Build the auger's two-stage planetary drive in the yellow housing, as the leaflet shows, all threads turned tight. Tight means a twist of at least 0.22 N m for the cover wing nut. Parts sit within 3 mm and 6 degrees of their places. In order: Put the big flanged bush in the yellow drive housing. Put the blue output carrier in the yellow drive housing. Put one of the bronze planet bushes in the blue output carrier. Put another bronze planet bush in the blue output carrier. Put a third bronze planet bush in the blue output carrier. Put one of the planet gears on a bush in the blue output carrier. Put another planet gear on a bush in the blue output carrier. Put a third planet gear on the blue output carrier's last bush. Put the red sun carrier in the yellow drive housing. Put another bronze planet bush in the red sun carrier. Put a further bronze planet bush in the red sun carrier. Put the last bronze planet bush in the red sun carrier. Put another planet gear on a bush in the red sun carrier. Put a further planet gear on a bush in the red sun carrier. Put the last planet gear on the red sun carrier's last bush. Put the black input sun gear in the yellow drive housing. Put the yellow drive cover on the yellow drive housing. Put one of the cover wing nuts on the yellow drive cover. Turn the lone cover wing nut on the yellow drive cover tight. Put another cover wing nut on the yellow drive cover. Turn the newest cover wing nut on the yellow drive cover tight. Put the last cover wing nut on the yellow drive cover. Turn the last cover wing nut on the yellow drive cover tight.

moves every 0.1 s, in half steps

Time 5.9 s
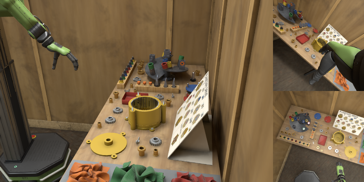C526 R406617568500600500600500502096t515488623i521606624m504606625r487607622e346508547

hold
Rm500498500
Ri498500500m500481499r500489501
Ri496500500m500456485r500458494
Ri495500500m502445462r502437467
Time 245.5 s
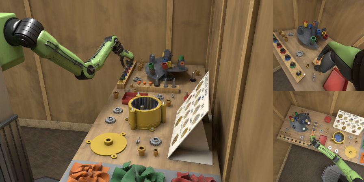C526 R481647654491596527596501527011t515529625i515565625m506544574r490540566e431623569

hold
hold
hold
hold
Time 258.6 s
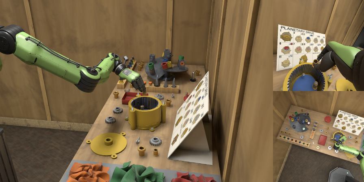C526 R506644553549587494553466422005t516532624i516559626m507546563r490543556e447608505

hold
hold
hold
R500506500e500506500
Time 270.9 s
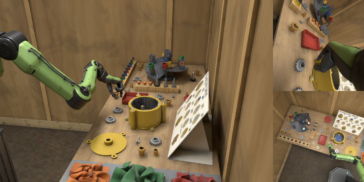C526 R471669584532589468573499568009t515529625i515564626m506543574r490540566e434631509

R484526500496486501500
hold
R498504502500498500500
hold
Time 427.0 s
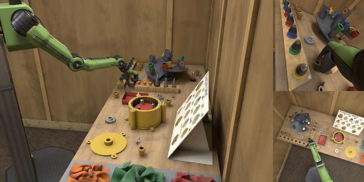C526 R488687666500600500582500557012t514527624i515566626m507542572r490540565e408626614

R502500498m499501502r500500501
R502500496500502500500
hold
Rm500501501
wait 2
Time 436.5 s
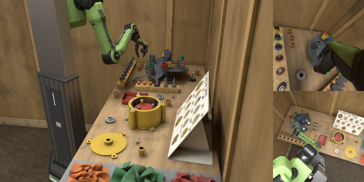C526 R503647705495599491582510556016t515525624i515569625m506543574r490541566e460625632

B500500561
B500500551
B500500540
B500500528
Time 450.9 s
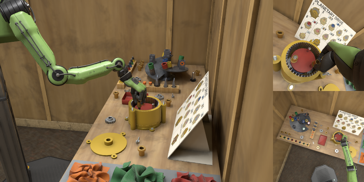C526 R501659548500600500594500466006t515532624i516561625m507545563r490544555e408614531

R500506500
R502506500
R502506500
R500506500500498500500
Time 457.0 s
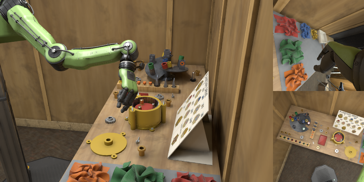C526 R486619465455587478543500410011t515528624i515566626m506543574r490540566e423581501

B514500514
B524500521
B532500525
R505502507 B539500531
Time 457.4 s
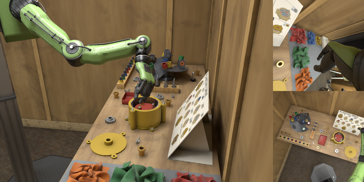C526 R505619485457587475551500414011t515528624i515566626m506543574r490540566e436582513

B546501539
B552501547
B557502554
R503500506 B562502560
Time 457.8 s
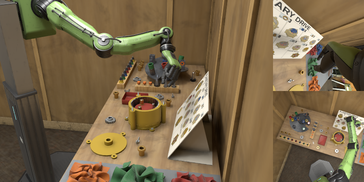C526 R538619525461587468564500423011t515528624i515566626m506543574r490540566e464582540

B567503566
B569503570
R499498504 B571504574
B571504574
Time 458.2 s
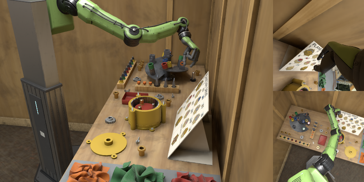C526 R570619586469587461579500438011t515528624i515566626m506543574r490540566e494582584

B572504575
B570504574
B569504573
B566504570
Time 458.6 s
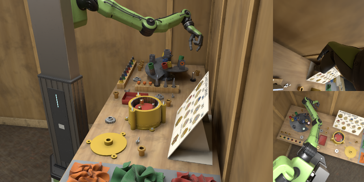C526 R589619653478587455590500457011t515528624i515566626m506543574r490540566e515582636

B562504565
B556503560
B551503553
B544502546
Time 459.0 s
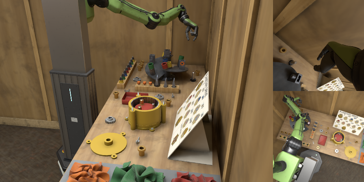C526 R593619709486586452596500473011t515528624i515566626m506543574r490540566e524582681

R499498496 B537502538
B530501530
B522501522
R501498494 B513501513
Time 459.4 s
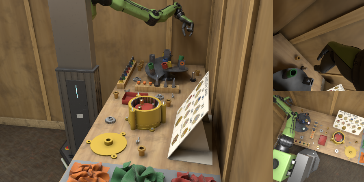C526 R592619736490586451598500481011t515528624i515566626m506543574r490540566e525582705

hold
hold
hold
hold
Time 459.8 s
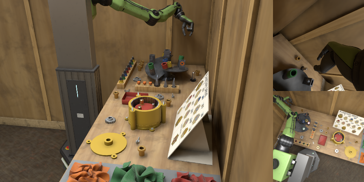C526 R592619735490587451598500481011t515528624i515566626m506543574r490540566e525582707

hold
hold
hold
hold
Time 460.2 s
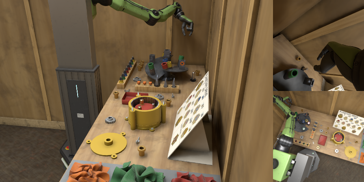C526 R592619737490587451598500481011t515528624i515566626m506543574r490540566e525582707

hold
hold
B500500500
R500504500
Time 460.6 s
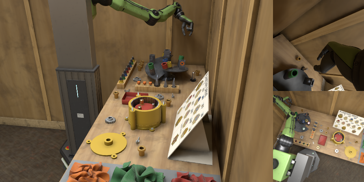C526 R592619737491587451598500481011t515528624i515566626m506543574r490540566e525582707

R500516500e500516500
R498532500e500534500
R500546500e500544500
R500552500e498546500
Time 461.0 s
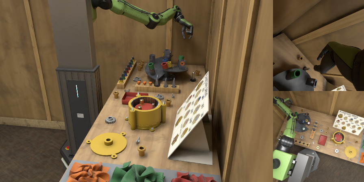C526 R592627737490587451598500481011t515528624i515566626m506543574r490540566e525587708

R500550500e498544500
R500542500e500542500
R500538500e500542500
R500542500e500544500
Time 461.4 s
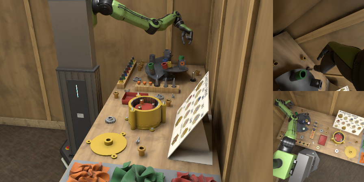C526 R592637736491587451598500481011t515528624i515566626m506543574r490540566e525597708

R500544500e500544500
R500540500e500542500
R498530500e502538500
R498514502e502524500
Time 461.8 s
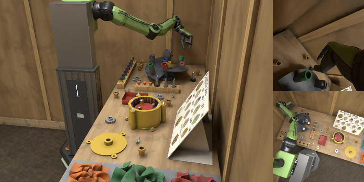C526 R592644736490586451598500481011t515528624i515566626m506543574r490540566e525606707

hold
hold
hold
hold
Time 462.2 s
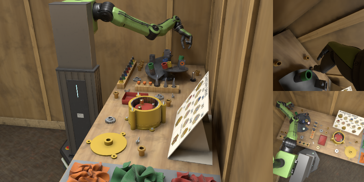C526 R592644737491587451598500481011t515528624i515566626m506543574r490540566e525607707

R504518502500496500500t500497500i500502500
R505536507500490500500i500503500
R507558511502484500500t500497500
R506570515504482499500
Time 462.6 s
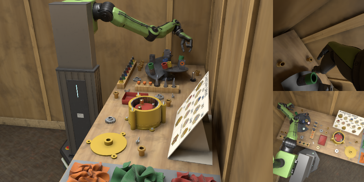C526 R593653738494587451599500489016t515525624i515568626m506543574r490540566e524609708

R500578516504482499500
R494574515506486499500
R490558513506490499500
R489538511504492501500
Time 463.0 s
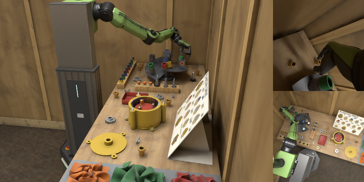C526 R592667741499589454600500499016t515525624i515569626m506543574r490540566e520615707

R493518507
R498506504
hold
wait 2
R493514507502498498500
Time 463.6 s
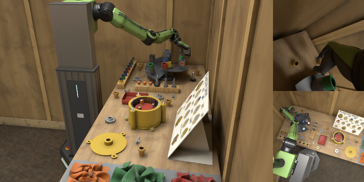C526 R592668742500589454600500500016t515525624i515569626m506543574r490540566e520616707

R486530514504494499500
R479546522506490501500
R479552524508490501500
R481550524510490499500
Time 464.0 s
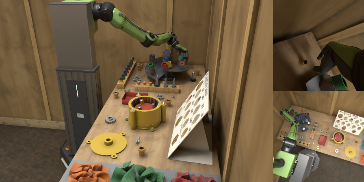C526 R588677746502591458600500506016t515525624i515569626m506543574r490540566e517620706

R485542520508490499500
R490532515506490501500
R495522511504490501500
R497516508502490500500
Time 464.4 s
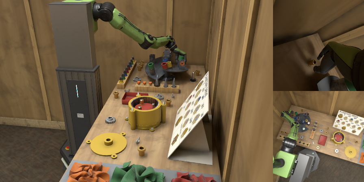C526 R586684749505593463599500513016t515525624i515569626m506543574r490540566e515623706

R499514506500490500500
R499512504500490500500
R498510504500492500500
R498506502
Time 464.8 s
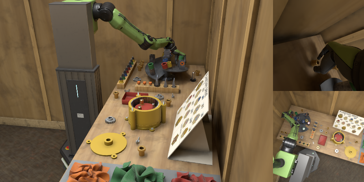C526 R586687750507593463598500520016t515525624i515569626m506543574r490540566e514624705

R500502502
hold
hold
hold
R500500502500498500500t500505500i500495500
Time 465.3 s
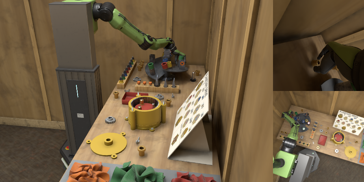C526 R586687750507593463598500521016t515525624i515568626m506543574r490540566e514624706

hold
Rt500505500i500494500
Rt500504500i500494500
Rt500504500i500494500
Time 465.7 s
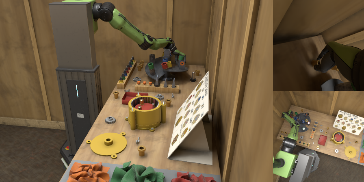C526 R586687751508593463598500521008t515530624i515562626m506543574r490540566e514624706

Rt500499500i500498499
Rt500504499i501494498m500500499
Rt501509497i502491497m500500497r500500497
Rt501511497i501491497
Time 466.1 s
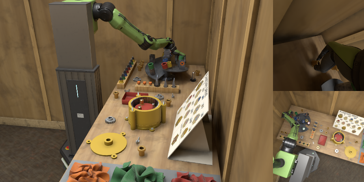C526 R586687751508593463598500521007t515530624i516560625m506544572r490540564e514624706

Rt501511497i501491497m500500497r500500497
Rm500500497r500500497
Rm500500497
Rm500500497r500501497
hold
Rm500500497r500501497
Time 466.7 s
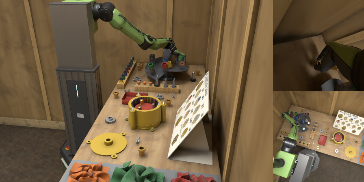C526 R586687751508593463598500521007t515530624i516560625m507544567r490541559e514624706

hold
Rm500500497r500501498
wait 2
R501492496500506500500m500501498r500501499
R501482490500512500500
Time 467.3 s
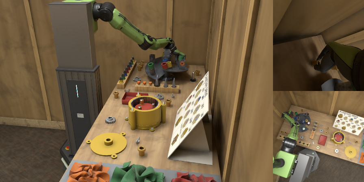C526 R586687750507593463598500520007t515530624i516560625m507544564r490542556e514624706

R508464483496518499500
R515446476492520499500
R524426471488520498500
R530414468488518498500
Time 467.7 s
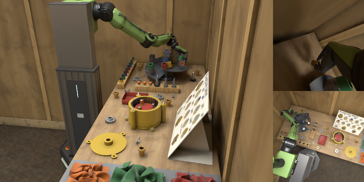C526 R589676746503591458600500506007t515531624i516560625m507545563r490543556e517620706

R528406467488518500500
R520400470490520501500
R506398472492524501500
R494400471492526497500
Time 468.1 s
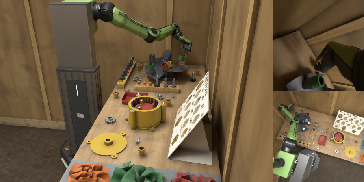C526 R593656739496587452600500491007t515531624i516560625m507545563r490543556e523611707

R483402472489516491500
R479408475486502486500
R476424481484490484500
R475442487484486484500
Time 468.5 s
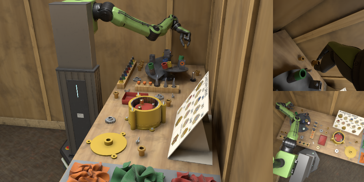C526 R590637734502583445599490488007t515531624i516560625m507545563r490543556e526606700

R479460493487486488500
R484474498491490493500
R492488499
R498496500
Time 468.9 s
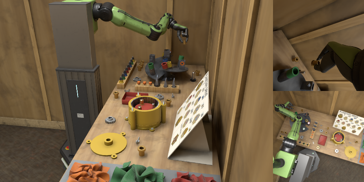C526 R587630733512579440598483496007t515531624i516560625m507545563r490543556e528605695

R500498500500500500500
hold
hold
B497500499
B492500498
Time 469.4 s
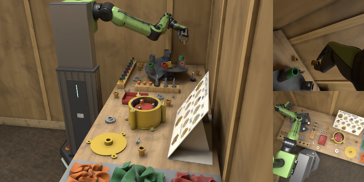C526 R587630733512579440598483496007t515531624i516560625m507545563r490543556e528605694

B486500496
B480500494
B474500492
B468500491
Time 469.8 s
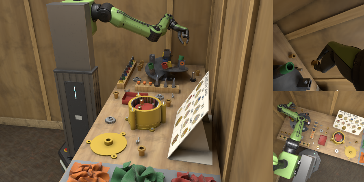C526 R586630722511579439598483495007t515531624i516560625m507545563r490543556e527605685

B463500489
B458500487
B453501485
B448501484
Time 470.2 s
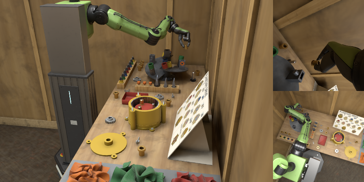C526 R584630698508579439598483491007t515531624i516560625m507545563r490543556e523605663

B444501483
B440501483
B437501481
B434501481
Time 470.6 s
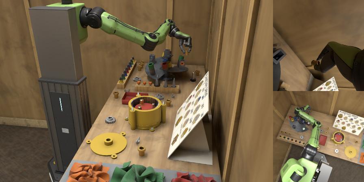C526 R580630664505579439597483486007t515531624i516560625m507545563r490543556e517605632

B431501479
R498500498 B429502478
B427502477
B425502478
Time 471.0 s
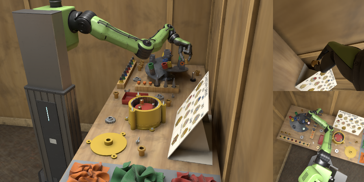C526 R572631623501579439596483479007t515531624i516560625m507545563r490543556e507605596

B424501479
B424502478
B424502476
B424502477
